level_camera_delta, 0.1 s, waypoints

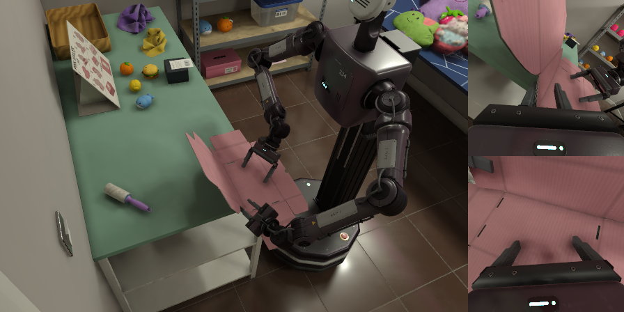R 138 1216 990, -44 75 -49, -74 0 67, 108. L 96 1170 787, -53 31 79, 67 -42 62, 34. Base. Camera 2015, 3 75 66, 100 -4 0

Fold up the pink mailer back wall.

R503512500501499498501 L511496510489508520499 B500500500
